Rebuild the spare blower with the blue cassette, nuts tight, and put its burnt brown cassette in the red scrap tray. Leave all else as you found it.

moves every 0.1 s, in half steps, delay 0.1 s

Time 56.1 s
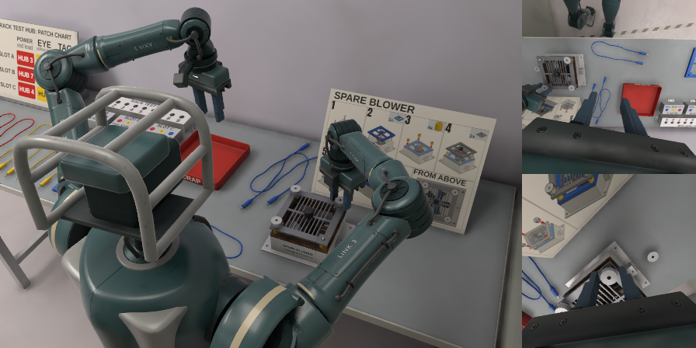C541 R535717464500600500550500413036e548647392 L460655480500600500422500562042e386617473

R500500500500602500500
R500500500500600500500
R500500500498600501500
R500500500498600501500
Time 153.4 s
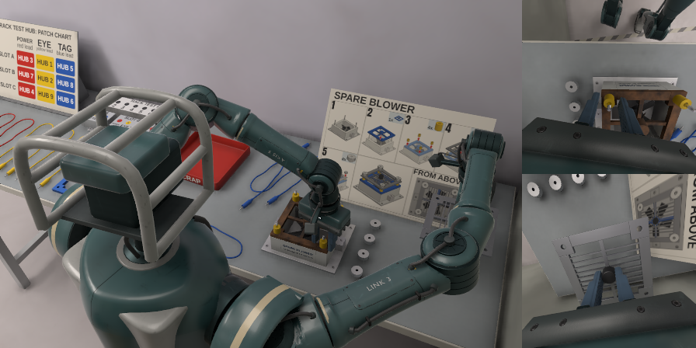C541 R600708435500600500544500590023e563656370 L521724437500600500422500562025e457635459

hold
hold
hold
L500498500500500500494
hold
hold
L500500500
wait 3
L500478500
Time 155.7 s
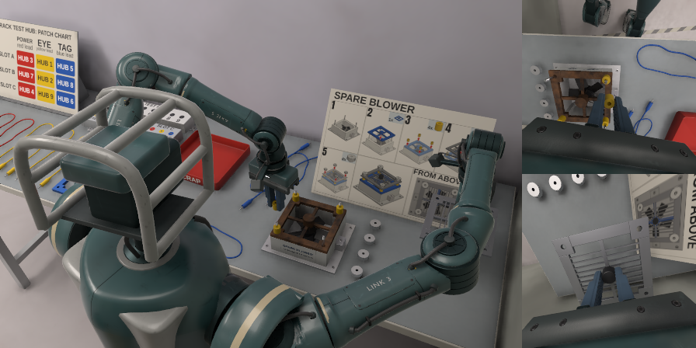C541 R600708435500600500544500590023e563656370 L492708457501600500420501560016e424622475

L424534555500498503500e422538542
L432554549498496501500e431562547
L443570541e442576546
L459582529503498500500e464580538
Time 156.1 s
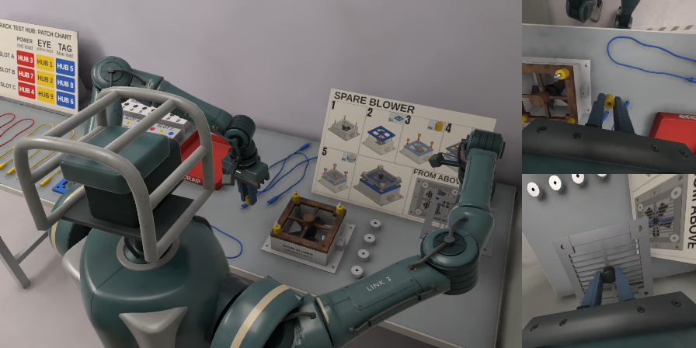C541 R600708435500600500544500590023e563656370 L475716469500600499419501559016e407630483

L474588519503498500500e485572528
L487574509500498500500e500550517
L495554504500498500500e504540512
L498536501e504538509
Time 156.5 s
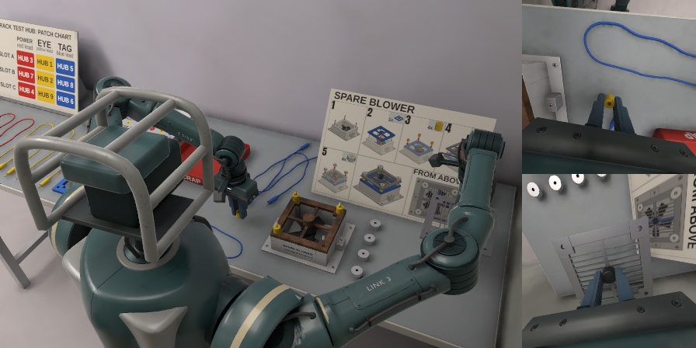C541 R600708435500600500544500590023e563656370 L468735474500600499418500558016e402647490

L500528500500500500518e500528507
L500516500
hold
hold
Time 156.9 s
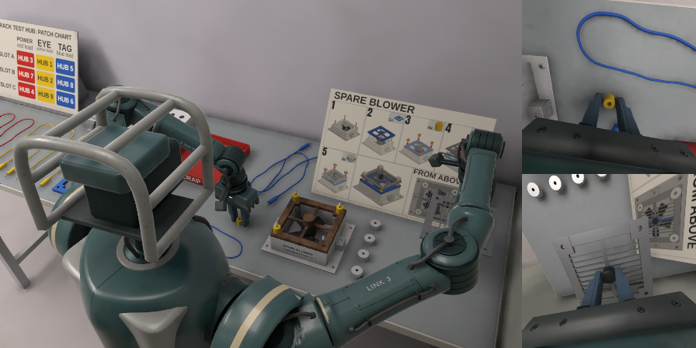C541 R600708435500600500544500590023e563656370 L468740474500600500418500557034e403651491

hold
hold
L500476500
L500450500
L504426499500496500500
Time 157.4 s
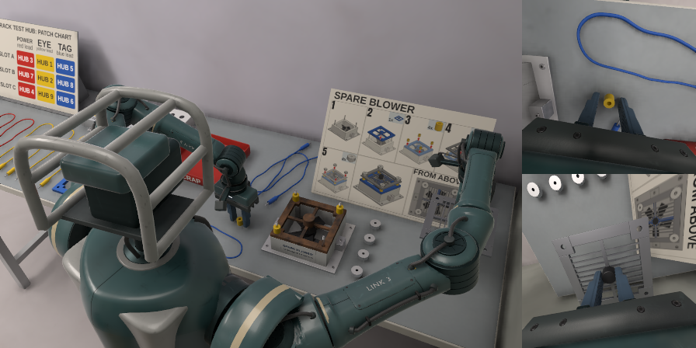C541 R600708435500600500544500590023e563656370 L468736474500600500418500558034e401649491

L509412499500494500500
L522408496500492500500e502456486
L538412495500492500500e524456485
L559424490500492500500e548462485
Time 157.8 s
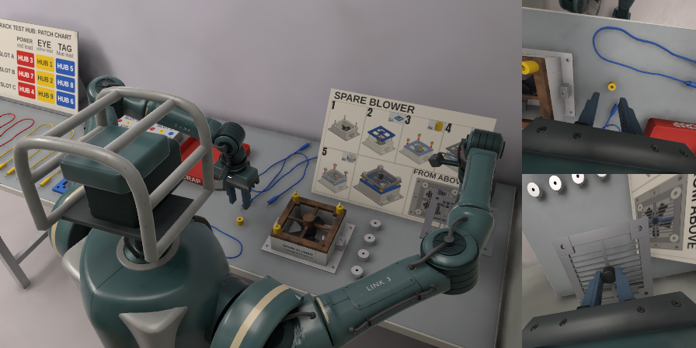C541 R600708435500600500544500590023e563656370 L471720474500600500416500554034e400642489

L575442488500492500500
L588462486500492500500
L596478486500492500500
L598490486500494500500
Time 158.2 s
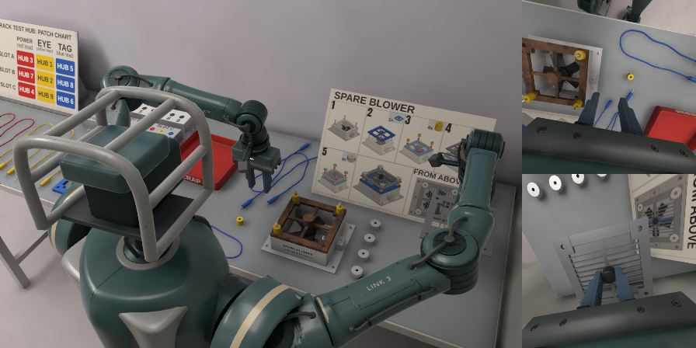C541 R600708435500600500544500590023e563655370 L490706471500600500412500548034e419636484

L598496486500494500500
L600500485500494500500e594510462
L601502486502494499500e593514455
L601502486500494497500e591522452
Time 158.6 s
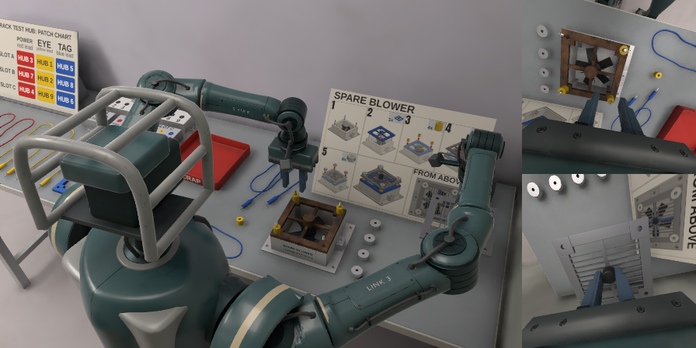C541 R600708435500600500544500590023e563656370 L512705467499600500410499544034e440639476

L597506487500494497500
L583530489502494499500
L566556492502492499500
L538564498
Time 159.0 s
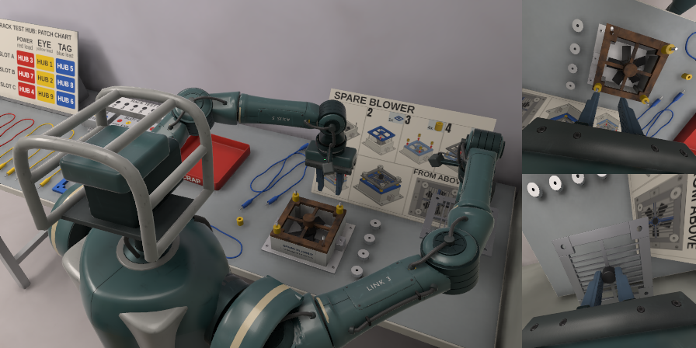C541 R600708435500600500544500590023e563656370 L531709464499600499408500539034e458648465

L512560503
L501550504
L500540503
L500522500500498500500
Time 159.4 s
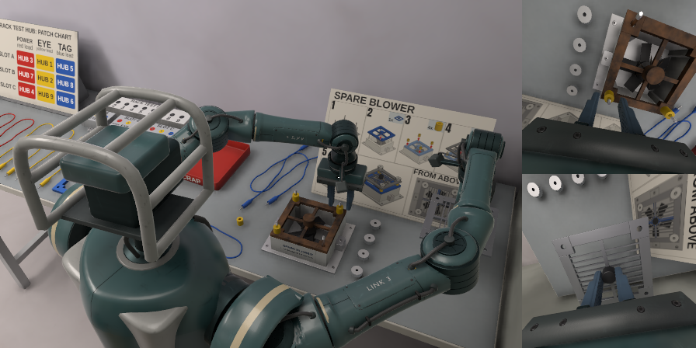C541 R600708435500600500544500590023e563656370 L535722464500600500407500538034e460654465

L500506500
hold
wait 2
L500502500500500500478
hold
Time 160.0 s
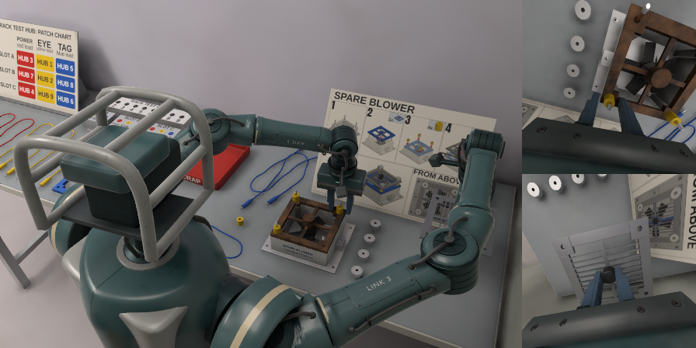C541 R600708435500600500544500590023e563656370 L535723464500600500407500537034e460655465

hold
hold
hold
hold
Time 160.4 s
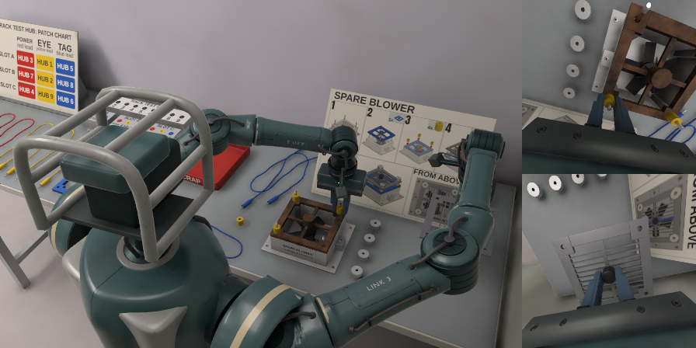C541 R600708435500600500544500590023e563656370 L535723464500600500407500537017e460655465

L500498500500500500493
L500498500500500500504
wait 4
L499478498
L499452498
L497438500
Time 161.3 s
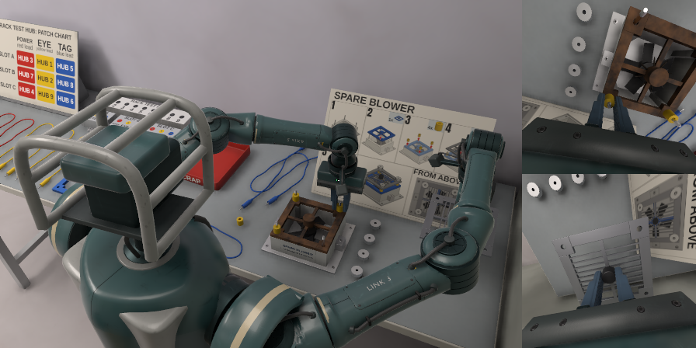C541 R600708435500600500544500590023e563656370 L535718464500600500407500537017e460652465

L491438501
L461448508
L428462517e431448547
L406482523
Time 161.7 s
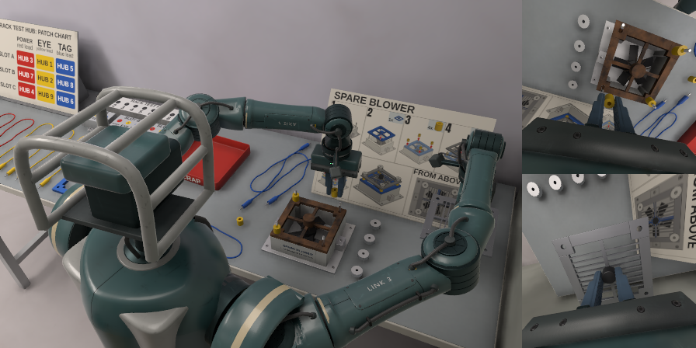C541 R600708435500600500544500590023e563655370 L526707466500600500407500537017e451643470

L397498525
L397508525
L395508526
L394508524e401486534
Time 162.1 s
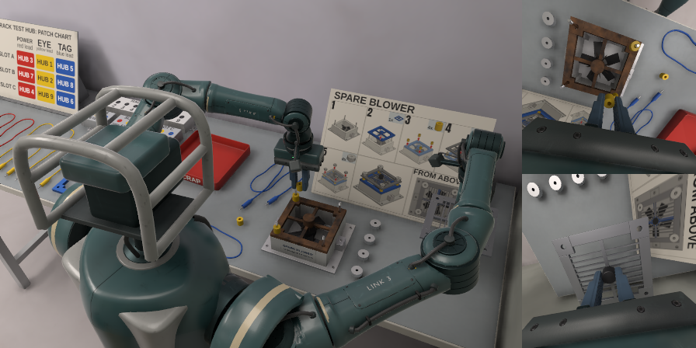C541 R600708435500600500544500590023e563655370 L504707471500600500407500537017e430638482

L394508524e401490527
L396508523e399498524
L397510525e397504518
L395520526e396512513
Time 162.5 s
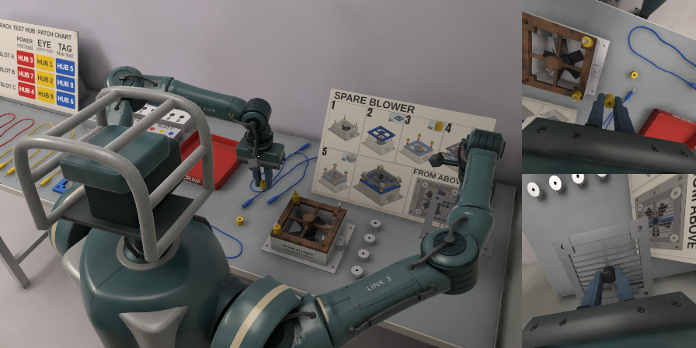C541 R600708435500600500544500590023e563656370 L481709477500600500407500537017e407637487

L401530524e403520508
L412548521e417528505
L426568517e435536505
L445584512500502500500e457540506
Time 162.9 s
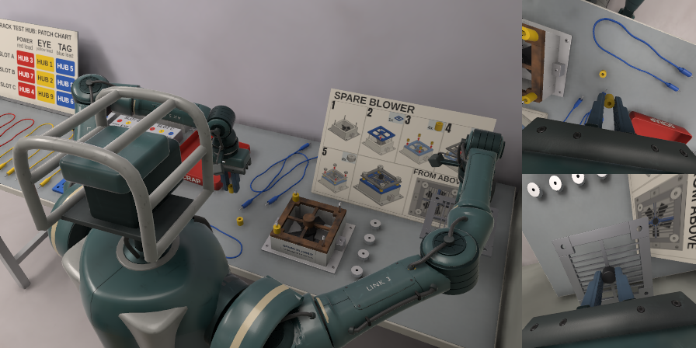C541 R600708435500600500544500590023e563656370 L461719482500600500407500537017e389643488

L465590510e475548510
L482578506e491550511
L492556503e499536508
L498540501
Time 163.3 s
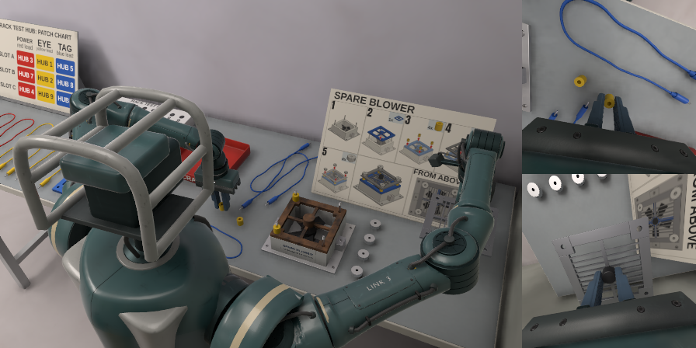C541 R600708435500600500544500590023e563656370 L456736483500600500407500538017e386653490

L500530500500500500517
L500518500
hold
hold
